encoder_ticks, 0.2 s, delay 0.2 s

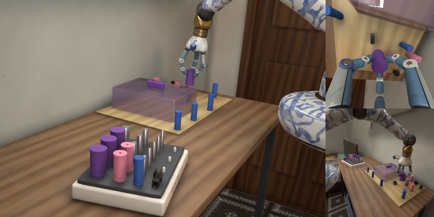R joints 10 55 -20 68 27 56 -19, 642 -192 123, 13 6 -99, 95 -29 11, 33, tips 0 -25 146, 20 12 146, -21 12 146. Torso joints 544. Base. Camera 36 1164 445, 45 -84 -31, -87 -49 6
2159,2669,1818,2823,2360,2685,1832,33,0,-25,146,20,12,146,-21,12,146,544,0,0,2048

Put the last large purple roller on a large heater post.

2050,2559,1805,2934,2330,2682,1917,18,0,-14,142,8,4,140,-7,5,140,544,0,0,2048
